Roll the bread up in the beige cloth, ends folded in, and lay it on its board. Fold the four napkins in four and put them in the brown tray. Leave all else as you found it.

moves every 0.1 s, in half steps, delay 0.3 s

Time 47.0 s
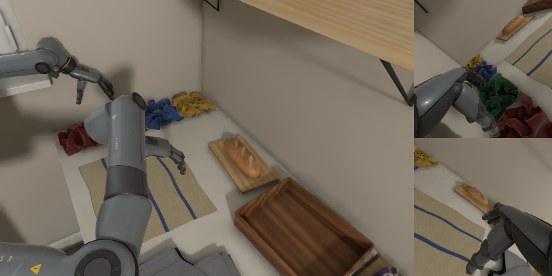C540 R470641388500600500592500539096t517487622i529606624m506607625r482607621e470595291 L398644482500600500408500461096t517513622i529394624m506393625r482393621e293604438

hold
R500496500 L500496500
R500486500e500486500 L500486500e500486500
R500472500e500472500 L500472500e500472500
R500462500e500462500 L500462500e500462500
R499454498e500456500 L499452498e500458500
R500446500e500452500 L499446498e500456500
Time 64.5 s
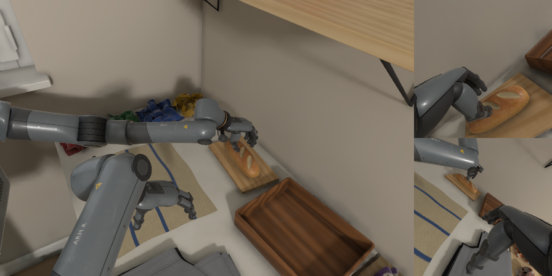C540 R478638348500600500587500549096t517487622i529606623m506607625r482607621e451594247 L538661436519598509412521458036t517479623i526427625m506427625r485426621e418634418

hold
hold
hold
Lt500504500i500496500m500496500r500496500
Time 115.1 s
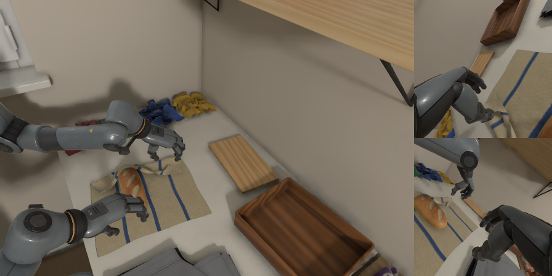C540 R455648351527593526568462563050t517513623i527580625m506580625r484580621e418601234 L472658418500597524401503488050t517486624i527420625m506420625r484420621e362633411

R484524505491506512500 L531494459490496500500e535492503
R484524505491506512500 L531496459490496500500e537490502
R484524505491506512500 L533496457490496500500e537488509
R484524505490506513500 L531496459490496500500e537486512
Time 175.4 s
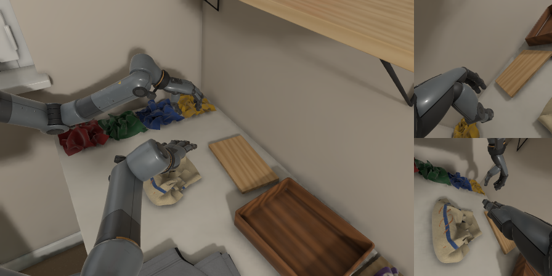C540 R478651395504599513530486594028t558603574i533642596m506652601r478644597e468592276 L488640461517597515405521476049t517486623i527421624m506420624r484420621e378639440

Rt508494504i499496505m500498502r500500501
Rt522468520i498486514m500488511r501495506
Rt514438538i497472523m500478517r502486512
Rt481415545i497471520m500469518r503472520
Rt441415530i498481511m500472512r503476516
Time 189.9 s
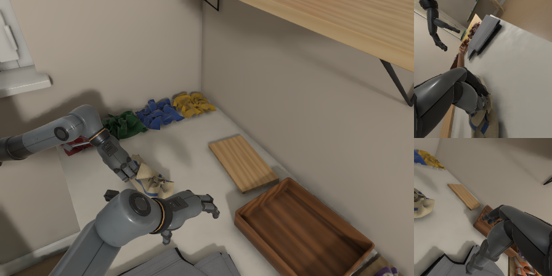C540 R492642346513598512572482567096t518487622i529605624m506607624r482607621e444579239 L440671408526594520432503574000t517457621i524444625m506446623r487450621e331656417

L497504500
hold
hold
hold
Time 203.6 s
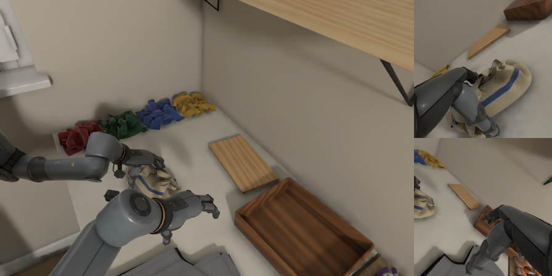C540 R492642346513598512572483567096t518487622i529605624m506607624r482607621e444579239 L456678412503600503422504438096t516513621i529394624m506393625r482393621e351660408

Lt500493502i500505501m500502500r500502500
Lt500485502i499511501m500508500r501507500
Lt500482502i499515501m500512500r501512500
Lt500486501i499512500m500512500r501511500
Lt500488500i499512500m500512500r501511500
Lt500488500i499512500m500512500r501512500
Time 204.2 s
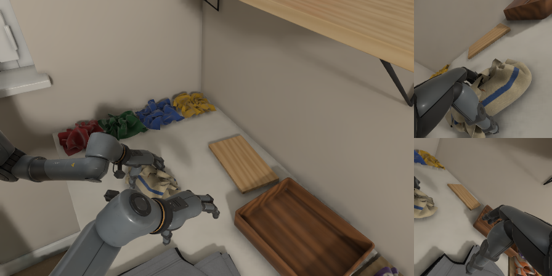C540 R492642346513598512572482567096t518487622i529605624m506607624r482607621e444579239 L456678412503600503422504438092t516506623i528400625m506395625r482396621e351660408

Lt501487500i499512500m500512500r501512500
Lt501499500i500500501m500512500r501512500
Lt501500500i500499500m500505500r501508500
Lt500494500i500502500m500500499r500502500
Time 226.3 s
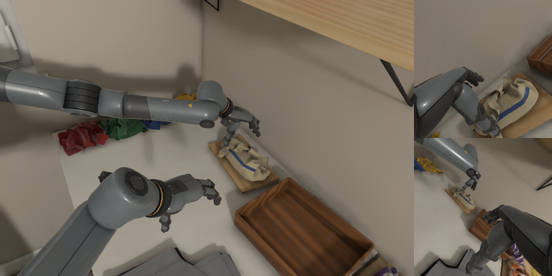C540 R492628346513598512572483567096t518487622i529605624m506607624r482607621e444567239 L535652438508600503410509457096t517513622i529394623m506393625r482393621e420603415

R500464500e500464500 L500464500e499462498
R500460500e500462500 L500462500e499460498
R499458498e500460500 L500460500e500460500
R499462498e500462500 L500460500e500462500
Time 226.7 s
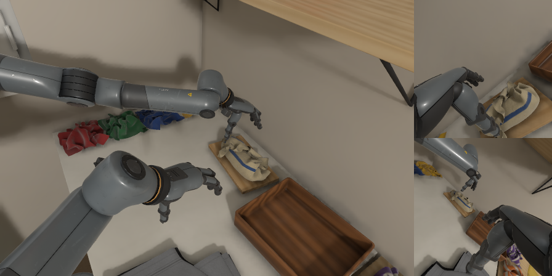C540 R492620346513598512572483567096t518487622i529605624m506607624r482607621e444558239 L535643438508600503410509457096t517513622i529394623m506393625r482393621e420594415

R498464501e501464502 L498462501e500464500
R498464501e501464502 L500464500e499462498
R500462500e500462500 L500462500e500462500
R500462500e500462500 L500462500e500464500
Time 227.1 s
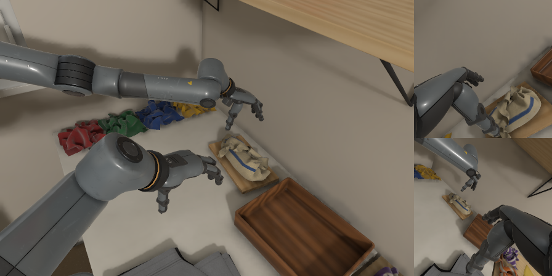C540 R492611346513598512572483567096t518487622i529605624m506607624r482607621e444550238 L535635438508600503410509457096t517513622i529394623m506393625r482393621e420586415

R500464500e501464502 L497466500e500464500
R500464500e501462502 L499466498e499460498
R500468500e503464500 L500466500e502458496
R500476500e503472500 L500474500e502466496
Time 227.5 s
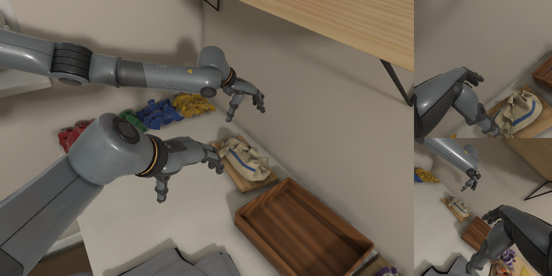C540 R492603346513598512572483567096t518487622i529605624m506607624r482607621e444541239 L535627438508600503410509457096t517513622i529394623m506393625r482393621e420578414

R500486500e501484502 L500486500e500482497
R500496500
hold
hold
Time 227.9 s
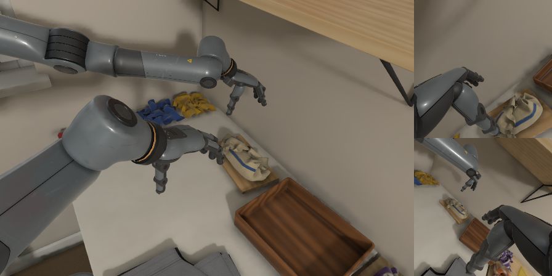C540 R492597346513598512572483567096t518487622i529605624m506607624r482607621e444534239 L535620437508600503410509457096t517513622i529394623m506393625r482393621e420569414

hold
hold
hold
hold
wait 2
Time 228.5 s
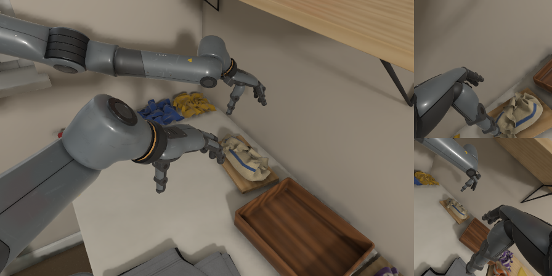C540 R492597346513598512572483567096t518487622i529605624m506607624r482607621e444533239 L535620438508600503410509457096t517513622i529394623m506393625r482393621e420569414

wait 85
L480510513500498500500t500497501i500503501m500503500r500503500
L458520524500496500500t500494502
L447524533500494500500i500504501m500505500r500505500
L447522533498494501500t500494501i499507501m500505500r500505500
L450524530498494501500t500495500m500505500r500504500
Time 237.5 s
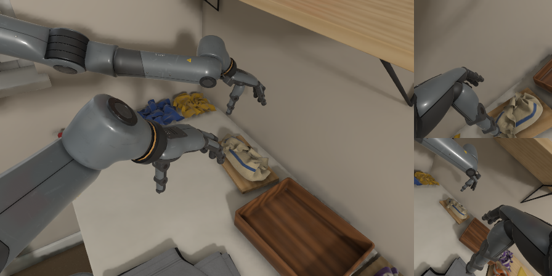C540 R492597346513598512572482567096t518487622i529605624m506607624r482607621e444533239 L534621438508600504410509456096t517512622i529394624m506394625r482394621e418571416

L452522529500494500500t500495500i500505500m500505500r500505500
L451522528501494502500t500496500i500503500m500505500r500505500
L451522528500494503500t500495500i500503500m500505500r500505500
L450524530498494501500t500495500i500504500m500505500r500505500
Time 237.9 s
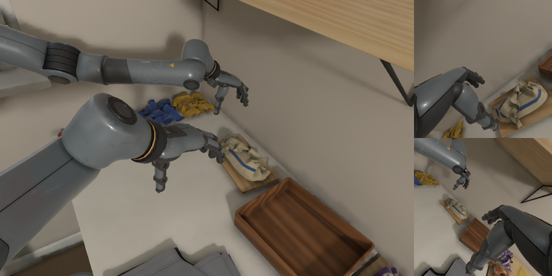C540 R492597347513598512572483567096t518487622i529605624m506607624r482607621e444533239 L522626446508600504413509452087t517505624i528402625m506400624r483400621e407583424

L452524529500494500500t500495500m500505500r500505500
L450524530500494500500t500495500i500503500m500505500r500505500
L452522529498494501500t500495500i499506500m500505500r500505500e457518520
L452522529500492503500t500495500i500504500m500505500r500505500e459514519
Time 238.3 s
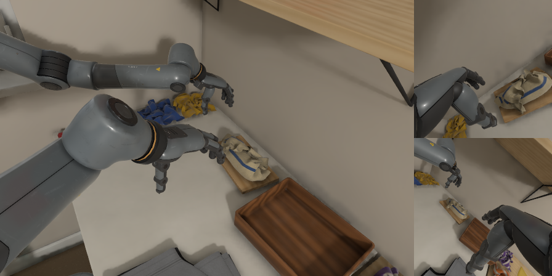C540 R492597346513598512572483567096t518487622i529605624m506607624r482607621e444533239 L512631452507600504415508448076t517499624i528407625m506406624r483406621e398590429

L452524529500492503500t500495500i500505500m500505500r500505500
L450524530498494501500t500495500i500503500m500505500r500505500
L450524530500494500500t500496500i499506500m500505500r500505500
L452524529500492500500t500496500i500504500m500505500r500505500
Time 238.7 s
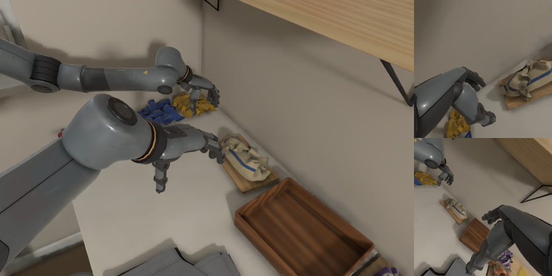C540 R492597346513598512572483567096t518487622i529605624m506607624r482607621e444533239 L499637459506600504418507443063t517492624i527413625m506413624r484414621e386596433

L452524529498492501500t500496500i499506500m500505500r500505500
L452524529500492503500t499496500i500505500m500505500r500505500
L452524529500492503500t499494500i499507500m500505500r500505500
L452526529498492501500t500496500i499506500m500505500r500505500
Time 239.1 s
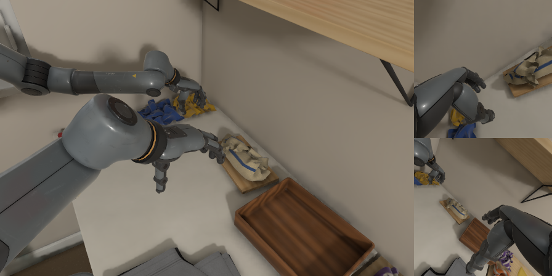C540 R492597346513598512572483567096t518487622i529605624m506607624r482607621e444533239 L490641465506600504421507439053t517488624i527418625m506418624r484419621e379598434

L452526529498492501500t500494500i499506500m500505500r500505500
L452526529498492501500t500496500i499506500m500505500r500505500
L453524528498492501500t500494500i499506500m500505500r500505500
L455526530498492501500t500496500i499506500m500505500r500505500
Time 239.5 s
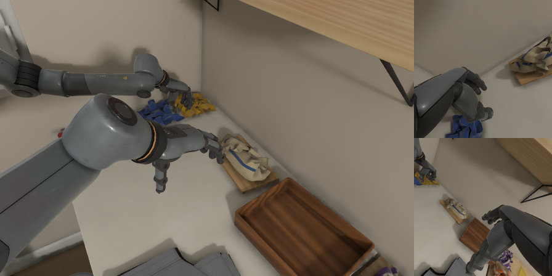C540 R492597346513598512572483567096t518487622i529605624m506607624r482607621e444533239 L479647471504600503424506435041t517482624i526425625m506425624r485425621e370601436

L455526530500492503500t500494500i499507500m500505500r500505500
L456530528500492503500m500505500r500505500
L459532529498492501500t500496500i500505499m500505500r500505500
L461534528500494500500t500496500m500505500r500505500
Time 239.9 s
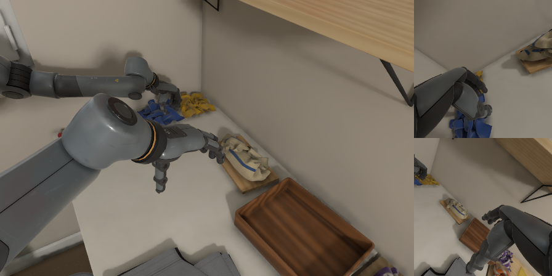C540 R492597346513598512572483567096t518487622i529605624m506607624r482607621e444533239 L469652478503600502428504430028t517477624i525433625m506431625r485431621e363602436

L465538527500494500500t500495500m500504500e481500505
L471542525t500495500i500501500
L477542523t500496499i500502500
L485526514t500498500i500500501
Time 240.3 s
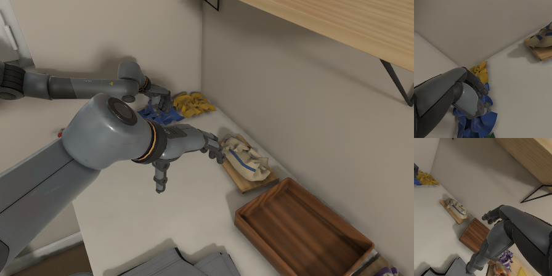C540 R492597346513598512572483567096t518487622i529605624m506607624r482607621e444533239 L460659484502600502432503426017t517472624i525439624m506437625r486438621e357603436

L495508504
Li500499500
hold
hold
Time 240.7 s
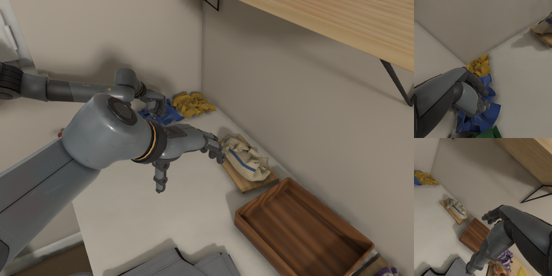C540 R492597347513598512572483567096t518487622i529605624m506607624r482607621e444533239 L455667488502600502434503425010t517467623i525440625m506440625r486439621e355603436

hold
L497510500500502500500
L492520499500504500500
L489524498
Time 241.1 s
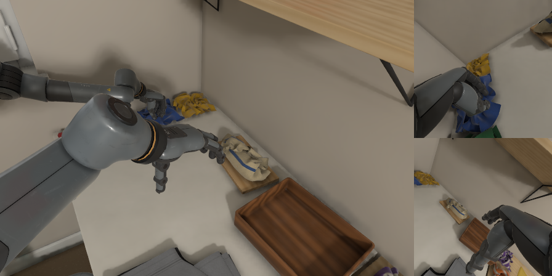C540 R492597346513598512572483567096t518487622i529605624m506607624r482607621e444533239 L455667488502600502434503425011t517466624i525439625m506440625r486439621e355603436

L490524500500504500500
L493526500
L494526499
L497526500
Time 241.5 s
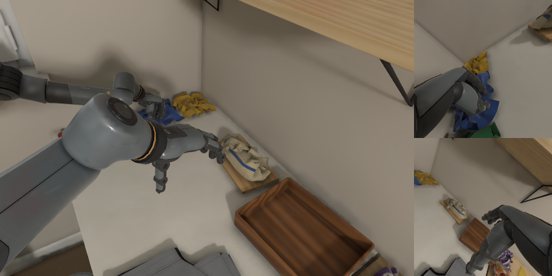C540 R492597346513598512572483567096t518487622i529605624m506607624r482607621e444533239 L453671488502600502432503427011t517466624i525439625m506440625r486439621e355604435

L499524498
L499514498
hold
hold
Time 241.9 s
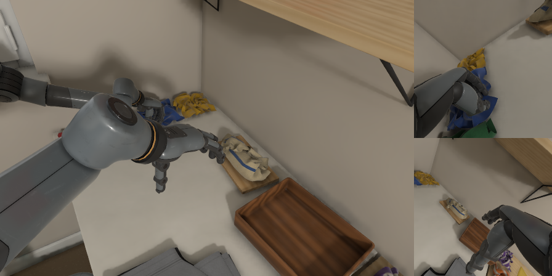C540 R492597346513598512572483567096t518487622i529605624m506607624r482607621e444533239 L452677488502600502431503428011t517466624i525439625m506440625r486439621e355604434

hold
L500502500
L500502500501500502500
L500502500
L500502500
L500504500
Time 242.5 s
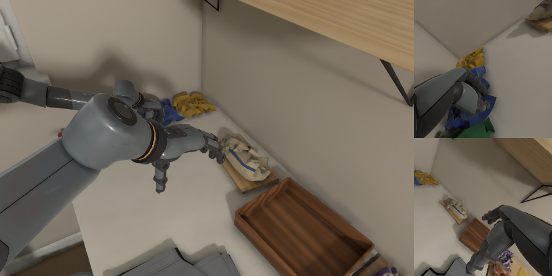C540 R492597346513598512572483567096t518487622i529605624m506607624r482607621e444533239 L452678488502600502431503428011t517466624i525439625m506440625r486439621e356605434

L500504500
L500504500
L502502499
L503504488
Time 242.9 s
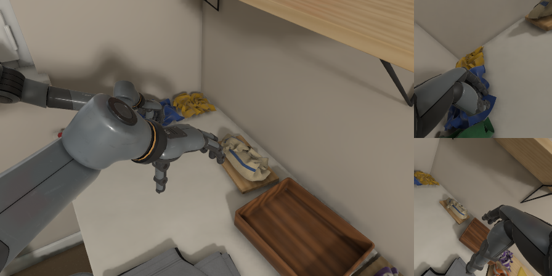C540 R492597346513598512572483567096t518487622i529605624m506607624r482607621e444533239 L452679488501600502431503428011t517466624i525439625m506440625r486439621e357605434

L507504477
L507504470
L507504470t501502500
L507504470
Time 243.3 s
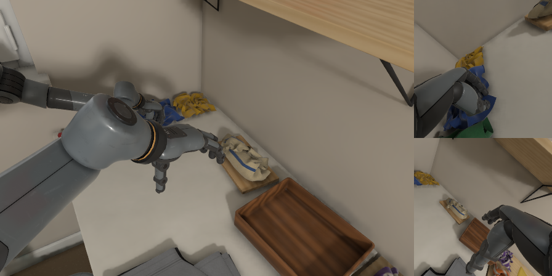C540 R492597346513598512572482567096t518487622i529605624m506607624r482607621e444533239 L453679487501600503431503428010t516466624i525439625m506440625r486439621e357605433

L506504468500502500500
L506504468500504500500
L504504469498504501500t501503501
L504504469
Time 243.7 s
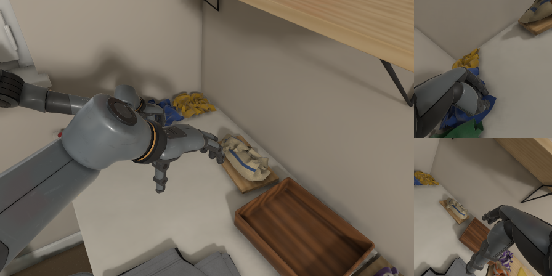C540 R492597346513598512572483567096t518487622i529605624m506607624r482607621e444533239 L454679481501600503431503428010t517466623i525439625m506440625r486439621e356607430

L504504469500502500500
R500500500 L504506469500504500500
L504506469500504500500t500503501
L506504468500504500500
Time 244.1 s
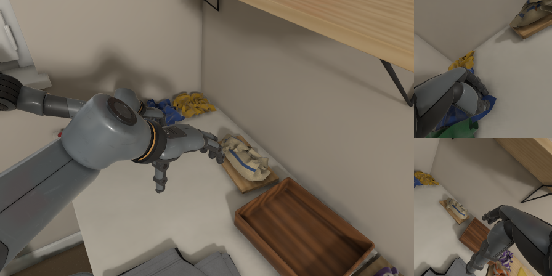C540 R492597346513598512572482567096t518487622i529605624m506607624r482607621e444533239 L455679474501600502429502429010t517466623i525439625m506440625r486439621e356608428

L505504466
L503506468500504500500
L504506469
L504504469498502501500
